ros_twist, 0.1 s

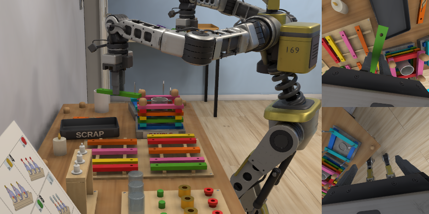R 402 -30 244, 0 0 -100, 0 -100 0, 110. L 377 501 172, 0 1 -100, 8 -100 -1, 21. Base. Camera -416 1614 509, 48 -83 -28, -87 -50 1

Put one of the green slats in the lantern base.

right_twist: {linear: {x: 0.000, y: 0.000, z: 0.000}, angular: {x: 0.00, y: 0.00, z: 0.00}}
right_gripper: {position: 0.110}
left_twist: {linear: {x: 0.089, y: -0.209, z: 0.036}, angular: {x: -0.03, y: 0.04, z: -0.70}}
left_gripper: {position: 0.000}
cmd_vel: {linear: {x: 0.000, y: 0.000}, angular: {z: 0.00}}
